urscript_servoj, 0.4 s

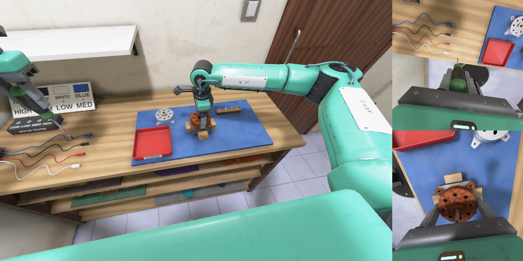R joints 90 33 -93 101 -91 87 -21, 574 -113 88, 0 0 -100, 100 0 0, 87. L joints 109 64 -83 111 -73 109 49, 493 348 301, 0 0 -100, -2 -100 0, 29. Torso joints 559. Base. Head -10 50. Camera 131 -12 545, 63 -11 -77, -17 -98 0
servoj([1.5731, 0.5708, -1.6253, 1.7678, -1.5800, 1.5218, -0.3721]) # right
rq_move(52) # right
servoj([1.9037, 1.1206, -1.4473, 1.9345, -1.2727, 1.9075, 0.8563]) # left
rq_move(188) # left
set_torso([0.559])
set_base([0.000, 0.000, 0.0000])
set_head([-0.1748, 0.8711])

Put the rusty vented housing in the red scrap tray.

servoj([1.6284, 0.5720, -1.5931, 1.7683, -1.5218, 1.5733, -0.3735]) # right
rq_move(93) # right
servoj([1.8979, 1.1239, -1.4501, 1.9401, -1.2777, 1.9004, 0.8562]) # left
rq_move(255) # left
set_torso([0.563])
set_base([0.000, 0.000, 0.0004])
